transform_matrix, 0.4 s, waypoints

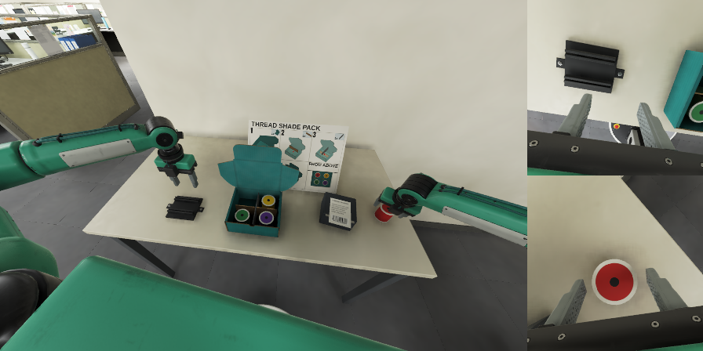R 620 -363 60, 33 -15 -93, -40 -92 1, 78. L 470 392 173, 0 0 -100, 12 -99 0, 59. Base. Head 14 46. Camera 133 20 649, 67 17 -72, 24 -97 0
right matrix: 0.857 -0.396 0.330 0.620 -0.367 -0.918 -0.148 -0.363 0.362 0.006 -0.932 0.060; gripper: 0.078
left matrix: 0.993 0.120 -0.002 0.470 0.120 -0.993 0.002 0.392 -0.002 -0.002 -1.000 0.173; gripper: 0.059
base: 0.000 0.000 0.000
head: 0.244 0.805

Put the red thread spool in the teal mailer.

right matrix: 0.857 -0.395 0.331 0.620 -0.367 -0.919 -0.148 -0.363 0.362 0.005 -0.932 0.058
left matrix: 0.993 0.120 -0.002 0.471 0.120 -0.993 0.001 0.392 -0.002 -0.001 -1.000 0.174
